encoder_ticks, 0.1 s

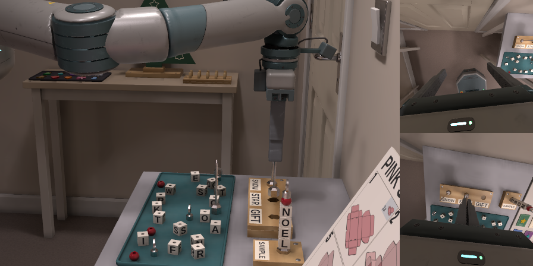R joints 82 47 -75 68 -98 96 -150, 715 -451 118, 0 0 -100, -18 -98 0, 2. L joints 109 7 -94 63 108 -97 57, 691 -3 314, 0 0 -100, 0 -100 0, 128. Torso joints 650. Camera 485 -1440 468, 8 95 -29, 100 -9 0
2981,2584,1191,2820,928,3140,338,2,3290,2128,979,2768,3272,944,2694,128,650

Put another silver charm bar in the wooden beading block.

2972,2585,1190,2823,926,3130,339,0,3290,2128,979,2769,3272,944,2695,128,650
